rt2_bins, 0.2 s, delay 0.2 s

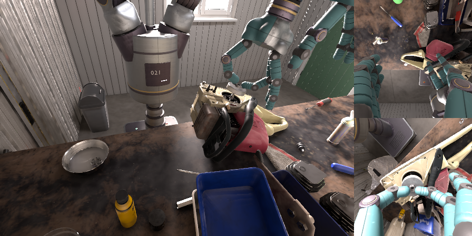R 618 216 237, -5 -26 -96, 66 71 -23, 13, tips 0 -23 209, 37 125 232, 0 18 211, -37 125 232. L 727 424 364, 0 0 -100, 0 -100 0, 202, tips 0 119 232, 37 -117 234, 0 -117 234, -37 -117 235. Camera 1110 -194 533, -75 26 -61, 30 95 4

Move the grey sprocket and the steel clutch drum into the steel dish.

0 129 131 144 128 128 128 255 128 128 128 128 128 128 128 128 128 128 128 128 128 128 128 128 128 128 0 128 128 128 128 128 128 128 128 128 128 128 128
